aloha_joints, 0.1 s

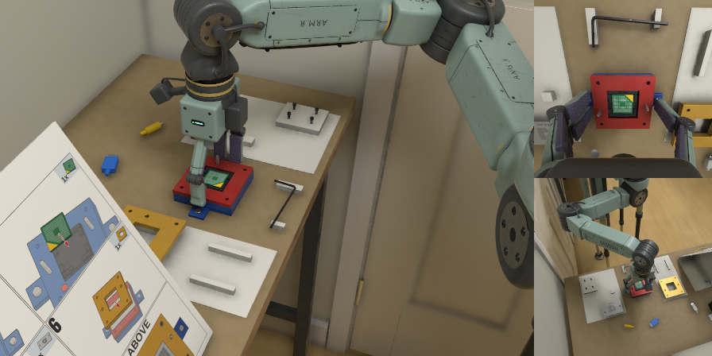R joints 84 98 -79 111 -78 97 43, 626 -207 25, 0 0 -100, 24 97 0, 97. Torso joints 546. Base. Camera 494 461 594, 6 -76 -64, -99 -10 3
[1.467, 1.714, -1.383, 1.944, -1.364, 1.690, 0.743, 0.81, 0.546, 0.000, 0.000, 0.000]

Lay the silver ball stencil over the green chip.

[1.466, 1.717, -1.380, 1.942, -1.361, 1.692, 0.743, 0.87, 0.546, 0.000, 0.000, 0.000]
